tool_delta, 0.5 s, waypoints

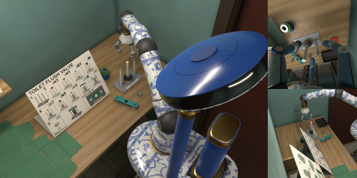R -35 1280 1311, 0 100 0, 100 0 -1, 67, tips 0 -41 146, 36 20 147, -36 21 146. Base. Camera 1472, 0 78 63, 100 0 0

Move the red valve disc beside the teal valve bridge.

R525608525500500518501t500500500i500500500m500499500 B500500500
